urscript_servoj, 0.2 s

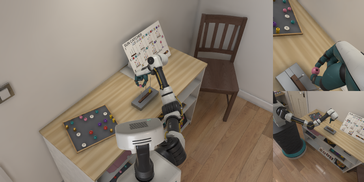R joints 57 50 67 69 -101 -35, 537 -517 959, -6 12 -99, 87 49 0, 7, tips 15 32 124, 15 62 125, 6 45 63, -10 42 56, -22 42 51. Torso joints 257. Base. Camera -230 302 2063, 49 -50 -72, -71 -70 0
servoj([1.0011, 0.8706, 1.1726, 1.1960, -1.7628, -0.6066])
rq_move(236)
set_thumb([0.015, 0.032, 0.124])
set_index([0.015, 0.062, 0.125])
set_middle([0.006, 0.045, 0.063])
set_ring([-0.010, 0.042, 0.056])
set_little([-0.022, 0.042, 0.051])
set_torso([0.257])
set_base([0.000, 0.000, 0.0000])

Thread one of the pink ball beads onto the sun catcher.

servoj([1.1444, 0.8632, 0.9779, 1.1220, -1.8328, -0.7857])
rq_move(255)
set_thumb([0.016, 0.040, 0.122])
set_index([0.016, 0.054, 0.123])
set_ring([-0.011, 0.043, 0.056])
set_little([-0.021, 0.041, 0.052])
